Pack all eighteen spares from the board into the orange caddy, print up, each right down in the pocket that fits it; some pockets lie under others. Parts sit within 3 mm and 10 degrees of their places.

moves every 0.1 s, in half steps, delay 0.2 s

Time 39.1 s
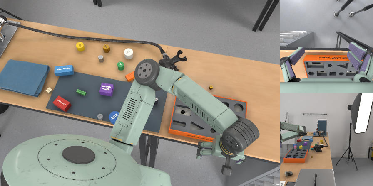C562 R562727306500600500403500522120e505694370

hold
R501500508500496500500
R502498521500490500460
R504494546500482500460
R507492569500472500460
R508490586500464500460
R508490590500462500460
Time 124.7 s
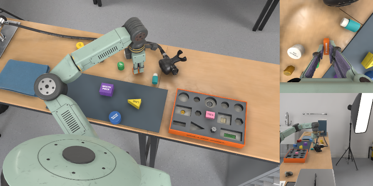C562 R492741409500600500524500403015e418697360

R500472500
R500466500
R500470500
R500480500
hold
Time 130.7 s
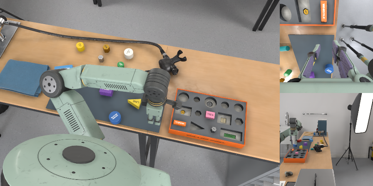C562 R506727346501600500477501403041e421694361

R382504518e396498353
R391508516e417498357
R414516513e444496378
R440524508e467498412
R469526504e483502455
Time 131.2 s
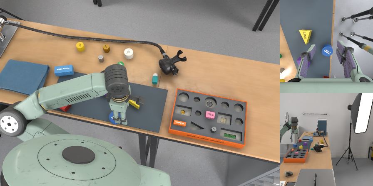C562 R476728350501600500477500403063e393695328

R492522501
hold
hold
hold
hold
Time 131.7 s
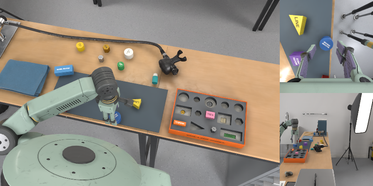C562 R468733351500600500477500403063e389696316

hold
R502508499
R504518498
R502526499
R502526499
R500520500
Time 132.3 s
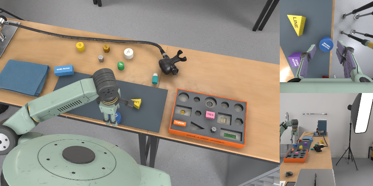C562 R469735351500600500477500403063e389697317

R500512500
R500506500
R500502500
hold
R500500500500500500477
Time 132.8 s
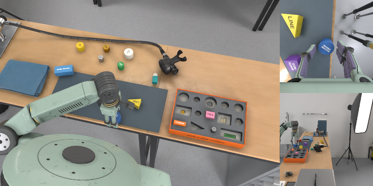C562 R469739351500600500477500403063e388699317

hold
hold
hold
hold
hold
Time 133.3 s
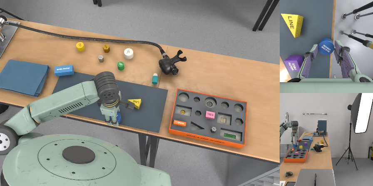C562 R469739351500600500477500403047e388699317

R500498500
R500492500500500500492
R500482500
R500472500
R500466500
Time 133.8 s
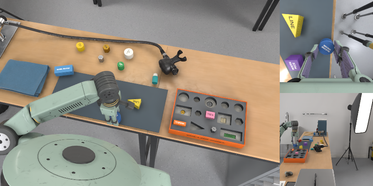C562 R469738351500600500477500403046e388698317

R500472500
R501482502
R501492502
hold
hold
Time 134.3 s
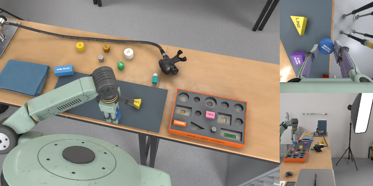C562 R469732351500600500477500403046e389696317

hold
R507490501500496500500
R520478502500490500500
R551472507500482500500
R578472510500474500500e550448566
R599478514500470500500e566460600
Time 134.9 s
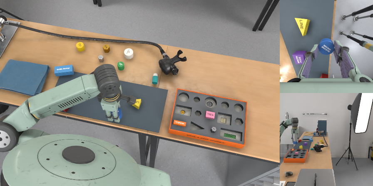C562 R472729352500600500481500402046e390693318

R608484515502468499500e577470609
R611488516501468497500e586482611
R613488515501466497500e594494610
R611490516501466497500e602504607
R613490515502466499500e610512601
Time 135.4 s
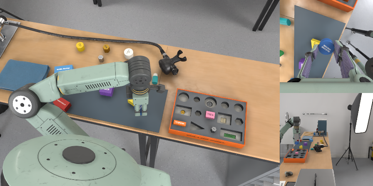C562 R498724355499600500508500400046e408682341

R611490516501468497500e611508583
R613490515501468497500e616506568
R614490517502466499500e614494549
R614492517502466499500e615500540
R611492516501468497500e610498529
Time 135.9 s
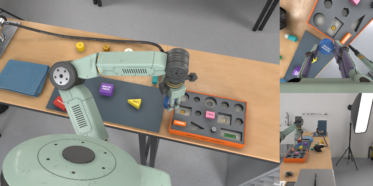C562 R526721359500600500537500407046e436683364

R613492515501468497500e614510528
R609496517501468497500e607504516
R607504516501468497500e602498505
R586516513502472499500
R565526509502478499500
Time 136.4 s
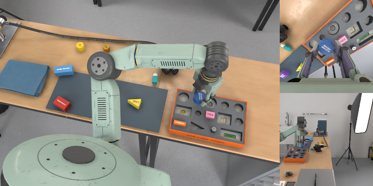C562 R555720363500600499562500422046e466683372

R535530507501486497500
R512524503
R499514503
R499506503
hold
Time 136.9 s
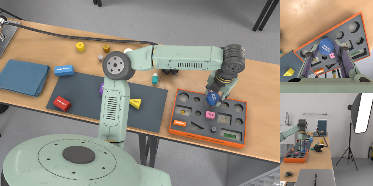C562 R567725365500600500572500431046e478683372

hold
hold
R498514501
R498528501
R498530501
R500522500
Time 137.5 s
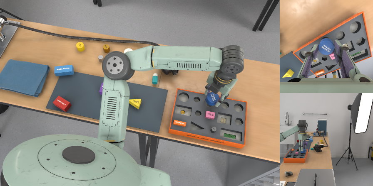C562 R566728365500600500572500431046e478684373

R500520500
R500522500
R500520500
R500516500
hold
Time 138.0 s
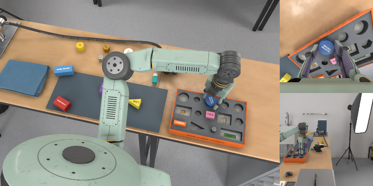C562 R566734365500600500572500431046e477686374

hold
R500502500500502500514
R500502500500502500506
hold
hold
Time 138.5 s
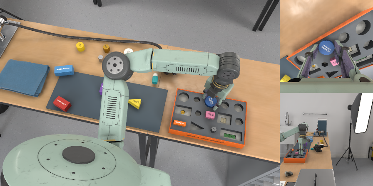C562 R566735365501600500572500430050e477687374

R500498500
R500486500
R496468502
R479444502500508500500
R456432508500518500507
R424452515500526500500
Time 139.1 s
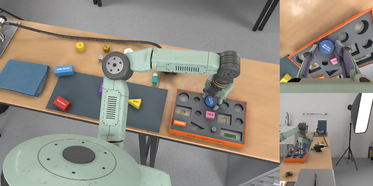C562 R566732365501600500572500430052e477686374

R398480520500528500500
R383500521499530503500e394530506
R382504520499530503500e394538501
R381506522499530503500
R383506521501530502500
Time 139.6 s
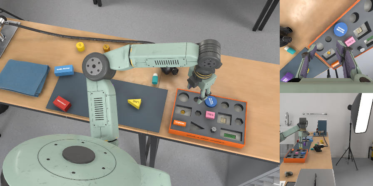C562 R546723369501600500556500417059e459686373

R381506522499530503500e390518466
R380508520499530503500e386498446
R383506521499530503500e390500440
R383506521499530503500e399506436
R381506522498530501500e403510430
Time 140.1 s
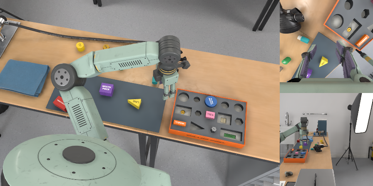C562 R516724374501600500532500405059e431692367

R380506520500530500500e409502419
R382504520501530502500e418496413
R383504521501530502500e429500415
R385506521499530503500e438500415
R389508519499528503500e448496418
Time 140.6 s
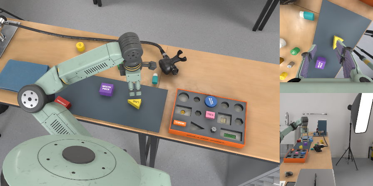C562 R486726379501600501506500400059e406694348

R403514517501526502500e461496428
R427522513501520502500e471498443
R458528509500512500500e483496460
R486524504e496490480
R498516501e501492491
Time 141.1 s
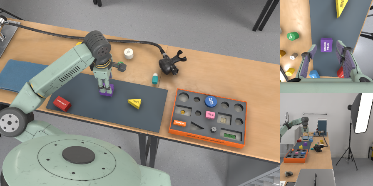C562 R460729383500600500482500402059e394694328

R500506500501500502500
hold
hold
hold
R502510499
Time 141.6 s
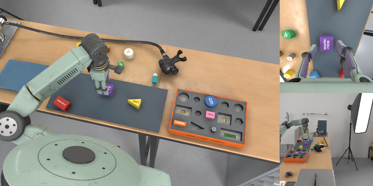C562 R458732384500600500480500402059e393693325

R504520498
R501528497
R499528498
R500522500
R500516500
R500508500
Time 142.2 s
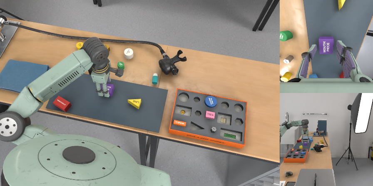C562 R459737384500600500480500402059e392695325

hold
hold
R500500500500500500476
hold
hold
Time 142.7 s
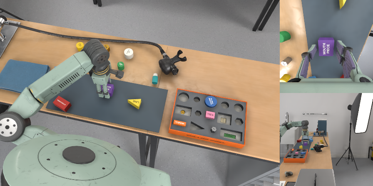C562 R459739384500600500480500402059e392696325

hold
hold
hold
hold
hold
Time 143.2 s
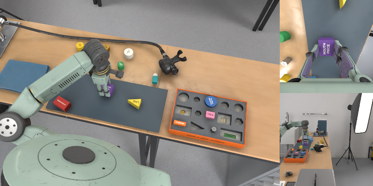C562 R459739384500600500480500402043e392696325

R500496500500500500490
R500488500
R500476500
R500468500
R500468500
R500476500
R501486502
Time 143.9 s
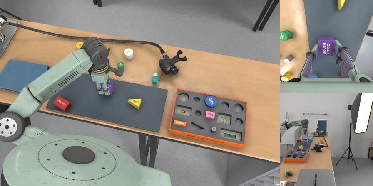C562 R459735384500600501480500402043e392694325

hold
hold
hold
R507490497
R521480493
R549474483500502500500
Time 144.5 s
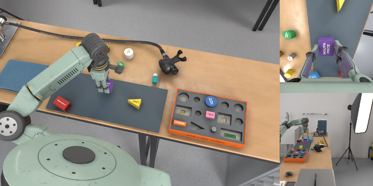C562 R459732384500600500480500402043e393693325

R577476476
R598482469
R608488467e548470558
R609492465e553484569
R609494465499502498500e558500580
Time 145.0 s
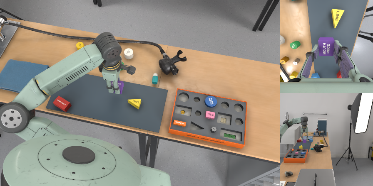C562 R473726379499600501479500402043e399686331

R609496465e567500580
R610494466e575500579
R610494466e586496574
R610496466e592502574
R607496465499502498500e597502565
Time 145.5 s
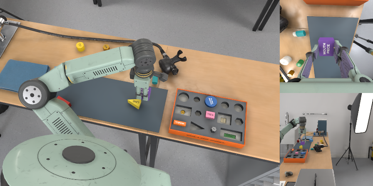C562 R501724370499600500479500402043e416683351

R607494465e605508562
R610494466e611506553
R610496466e612496539
R610496466e617504535
R607494465501502497500e615504525
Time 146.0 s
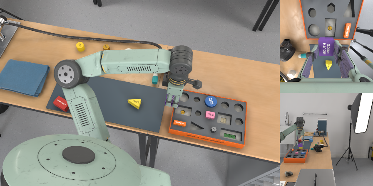C562 R529723362499600500478500402043e442684368

R608496467e612494509
R610496466e612488498
R610496466e617510500
R604500469e611516496
R589508473e594512491
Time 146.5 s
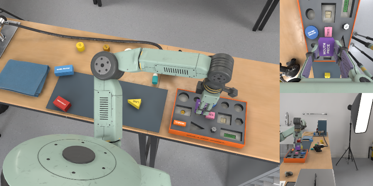C562 R557722353499600500477500403043e472682372

R571514478502502499500
R538520488
R514522498
R499514503
hold
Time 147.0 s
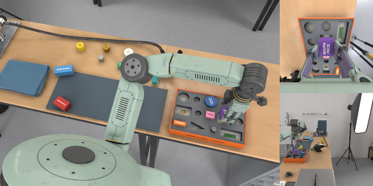C562 R578724346499600500476500403043e494685370

R500500500
hold
hold
R500512500
R499524498499498498500
R500528500
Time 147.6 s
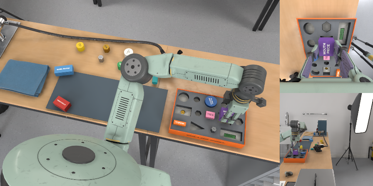C562 R578726347500600500476500403043e493686371

R500522500
R500520500
R500522500
R500520500
R500516500
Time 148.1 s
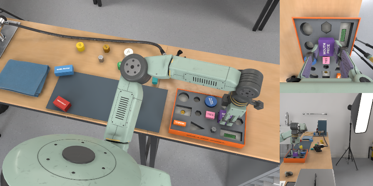C562 R578732347501600500477500403043e493688372

hold
R500504500
hold
hold
R500502500500500500515
R500502500500500500505
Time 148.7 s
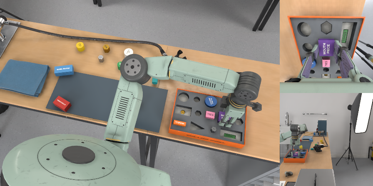C562 R578735347501600500477500403043e492690373

hold
hold
R500492500
R500478500
R497454503
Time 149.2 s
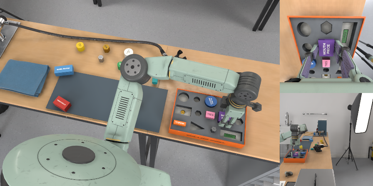C562 R578735347501600500477500403048e492690373

R488426507
R468424522500500500497
R439444541
R416474557
R407498561
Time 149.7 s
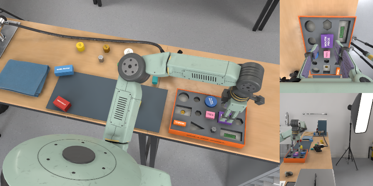C562 R575722348501600500477500403047e490685371

R405508562
R405510562
R403510563
R403512563
R406512564
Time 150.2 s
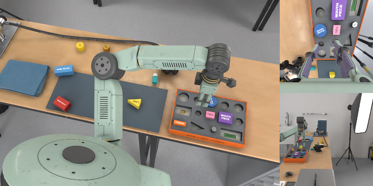C562 R552720364501600500477501403045e466688375

R404512565e406508479
R405510562e413504474
R403510563e416506471
R406510564e422496464
R406510564499500503500e428496463
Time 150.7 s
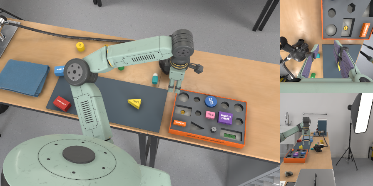C562 R527723380501600500477500403045e442692372

R405508562e436504466
R405510562e440496460
R404512565e443496459
R403510563
R407510561
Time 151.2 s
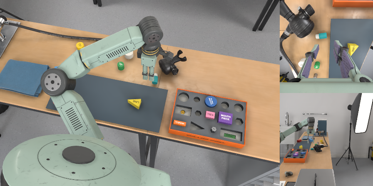C562 R503726396500600499477499403045e423693363

R407510563e468504475
R417516555e472490470
R430522545e477496477
R456528530
R480528515
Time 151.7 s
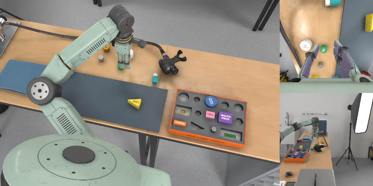C562 R478729412500600499477499403045e413694355

R495520504
R502510499
hold
hold
R500500500
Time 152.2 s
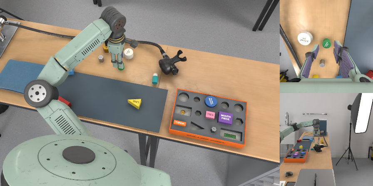C562 R472734415500600499477499403045e411696354

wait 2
R499508498
R501518497
R501526497
R500528500
R500520500
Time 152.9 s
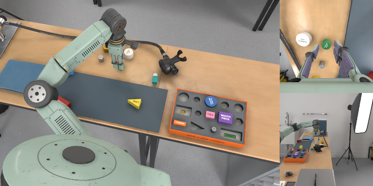C562 R473737415500600500477500403045e410697354

R500514500
hold
hold
R500500500
R500500500503500501476
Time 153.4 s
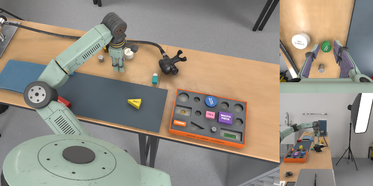C562 R473740415500600500477500403045e409699354

hold
R500500500500502500500
hold
hold
hold
hold
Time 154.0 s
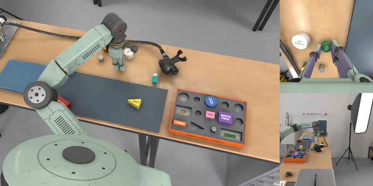C562 R473741415500600500476500403029e409699354

R500500500500498500492
R500496500
R500488500500500500500
R500478500
R500468500
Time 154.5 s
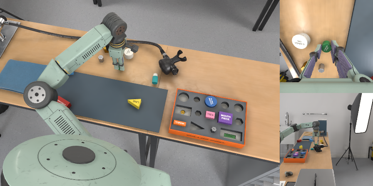C562 R473740415500600500477500403028e409699354

R500468500
R500476500
R500486500
hold
hold
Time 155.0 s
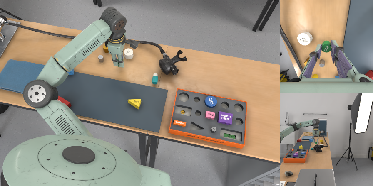C562 R473733415500600500476500403028e411696353

hold
R507490495
R516480487
R539474468
R561474450
R578480439
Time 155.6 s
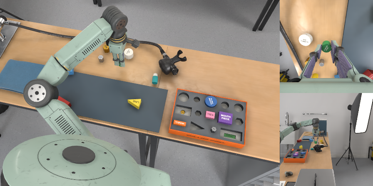C562 R475731413500600500476500403028e411695353

R587484435
R590490436
R594492436
R593492439
R594492440
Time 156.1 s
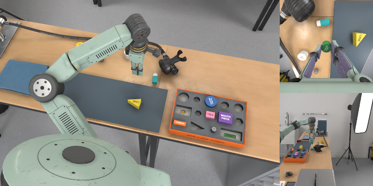C562 R496726398499600501476500403028e418688356

R596494444e560490533
R597494446e567502541
R600494449e577496537
R601492451e584502538
R603492452e593508539
